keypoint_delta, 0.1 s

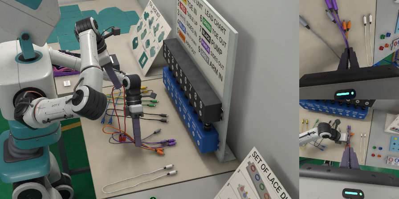R -136 834 1256, 33 94 9, 27 0 -96, 3. L -72 1145 1275, 8 87 -49, 23 -50 -84, 6. Base. Camera 2047, -1 58 81, 100 2 0

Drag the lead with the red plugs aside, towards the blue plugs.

R499483500502499496500499505 L488516499516502509519496499
